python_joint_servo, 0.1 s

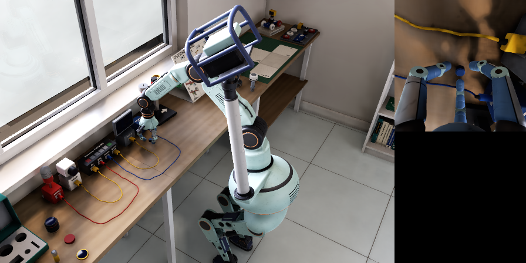R joints -13 26 98 -4 45 37, 480 118 18, 1 0 -100, 93 -37 1, 41, tips 0 -29 147, 24 14 147, -25 14 146. Torso joints 145. Base. Camera -576 1255 1309, 43 -65 -63, -83 -55 0
arm.servo_j([-0.235, 0.455, 1.704, -0.068, 0.783, 0.652])
arm.gripper.move(0.041)
arm.move_thumb(0.000, -0.029, 0.147)
arm.move_index(0.024, 0.014, 0.147)
arm.move_middle(-0.025, 0.014, 0.146)
torso.move(0.145)
base.move(0.000, 0.000, 0.000)

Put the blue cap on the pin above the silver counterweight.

arm.gripper.move(0.032)
arm.move_thumb(0.000, -0.024, 0.147)
arm.move_index(0.020, 0.012, 0.147)
arm.move_middle(-0.022, 0.012, 0.146)
